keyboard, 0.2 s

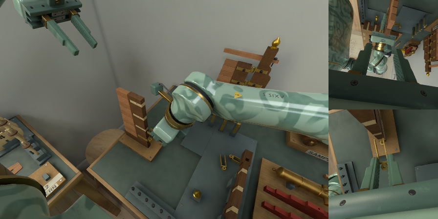R -14 357 245, -36 91 22, 54 1 84, 16. L -192 128 339, 59 71 -38, 54 0 84, 40. Base. Camera 485, 0 71 70, 100 0 0

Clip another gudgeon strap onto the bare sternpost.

R> a5 f1 w3 x16
